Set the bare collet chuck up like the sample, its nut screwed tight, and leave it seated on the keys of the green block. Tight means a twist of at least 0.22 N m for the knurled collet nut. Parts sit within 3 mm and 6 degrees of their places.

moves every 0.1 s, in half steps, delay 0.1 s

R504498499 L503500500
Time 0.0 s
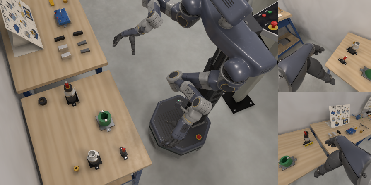C562 R495800477479587455408499540096t515488623i521606624m504606625r487607622l472604602e531786561 L550812361448583519519490598096t515512623i521394624m504394625r487393622l472396602e569813436

B500499503
B500496509
B500493518
L503498500 B500490528
B500486537
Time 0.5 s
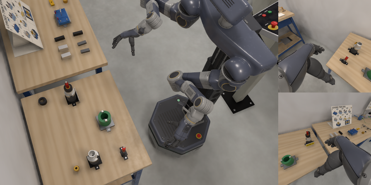C562 R494800473482587454406499535096t515488623i521606624m504606625r487607622l472604602e525786559 L554812360447583517514489598096t515512623i521394624m504394625r487393622l472396602e570813436

B500482545
R501500502 B500480552
B500478559
B501475566
B501473571
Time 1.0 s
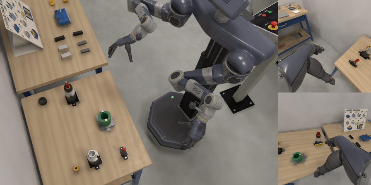C562 R490800457491587451401499515096t515488623i521606624m504606625r487607622l472604602e503786548 L573812359445583505494490599096t515512623i521394624m504394625r487393622l472396602e572813437

B501472575
B501471577
R503498500 B501469579
B501469581
B501469581
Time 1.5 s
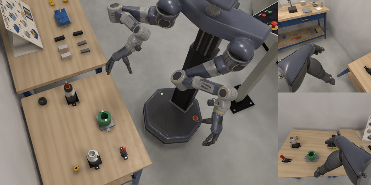C562 R491800434506587451401499485096t515488623i521606624m504606625r487607622l472604602e477786524 L599812364446583489465490593096t515512623i521394624m504394625r487393622l472396602e576813438

B501470579
B501471576
B501473573
B501474569
B501476563
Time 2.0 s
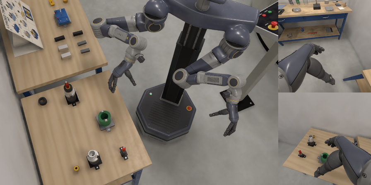C562 R499800412520587454409499458096t515488623i521606624m504606625r487607622l472604602e459786495 L622812377451583474440490579096t515512623i521394624m504394625r487393622l472396602e578813441

B501478557
B500481549
B500484541
L504500502 B500488533
B500491525
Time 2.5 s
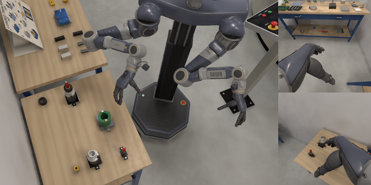C562 R506800401528587459418499442096t515488623i521606624m504606625r487607622l472604602e453786475 L633812387457583466427490567096t515512623i521394624m504394625r487393622l472396602e580813443

B500494515
B500498506
hold
hold
hold
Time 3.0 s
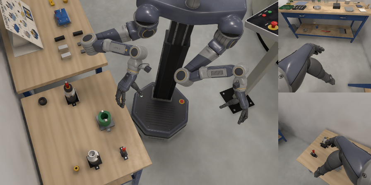C562 R508800399529587459420499440096t515488623i521606624m504606625r487607622l472604602e452786472 L636812389458583465425490565096t515512623i521394624m504394625r487393622l472396602e580813443

hold
hold
R501502502 L501504502
R503514503e502516499 L503516503e500516500
R503532503e500534497 L503532503e500532497
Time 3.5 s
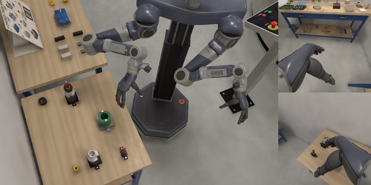C562 R508800399529587459420499440096t515488623i521606624m504606625r487607622l472604602e452786472 L635813389458583465425490565096t515512623i521394624m504394625r487393622l472396602e580813443

R504544502e500546500 L504544502e500544500
R503552500e501548504 L503552500e501548510
R501546502e500544503 L501546502e499544508
R501536504e500540500 L501538504e500540500
R503536503e500540497 L503538503e500540500
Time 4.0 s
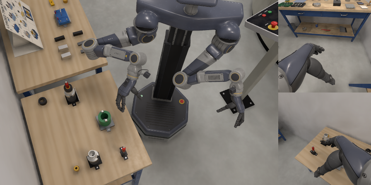C562 R508814399529587459420499440096t515488623i521606624m504606625r487607622l472604602e452799473 L635826389458583465425490565096t515512623i521394624m504394625r487393622l472396602e580826445

R504538502e500540497 L501540502e500540500
R503530500e499534493 L501530502e499534490
R501512502e499518493 L501514502e501518486
hold
R503498503
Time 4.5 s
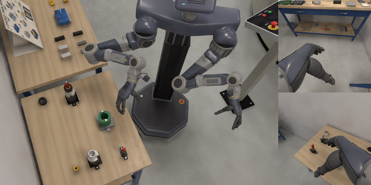C562 R508820399529587459420499440096t515488623i521606624m504606625r487607622l472604602e452806472 L635832389458583465425490565096t515512623i521394624m504394625r487393622l472396602e580833443

hold
hold
hold
Rr500499500 L503500500
Ri501500500m501500500r500482501l500495503
Ri502500500r501452490l503467506
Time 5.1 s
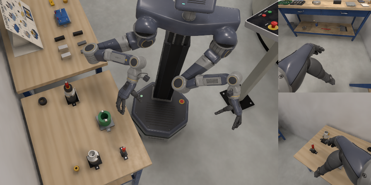C562 R508820399529587459420499440096t515488623i521606624m504606625r487605622l472604602e452806472 L636832389458583465425490565096t515512623i521394624m504394625r487393622l472396602e580833443

Ri502500500m502500500r502439461l507440489
Rr502458450l507444459
Rl502473455
Rr501498482l501496474
hold
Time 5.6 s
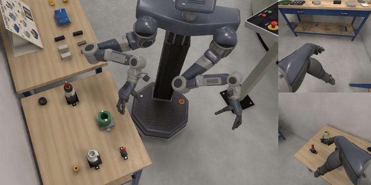C562 R508820399529587459420499440096t515488623i523606624m506606625r490540572l478538566e452806472 L636832389458583465425490565096t515512623i521394624m504394625r487393622l472396602e580833443

R501496502t500503501i500494501m500497500r500500495l501500496
R500476500499504498500t500511501i500485501m500488500
R496454498495508497500t500511501i501486501m500488500
R485452492493512495500t500512500i501489500m500488500
R472462482491514495500t500511500i500489500m500488500e499488498
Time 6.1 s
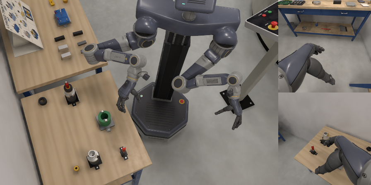C562 R507814398529585456418499443079t515499624i524591626m506595625r490540566l479539560e452804469 L636832389458583465425490565096t515512623i521394624m504394625r487393622l472396602e580833443

R455482468488518492500t500512500i500496500m500488500e497504518
R440504456485522492500t500506500i500496500m500495500e500524528
R432528450486522493500t500504500i500497500m500496500e504542533
R428544448485522494500t500502500i500498500e510550534
R429556447485520494500t500513499i499494499m500493499r500500498l500501498e514554532
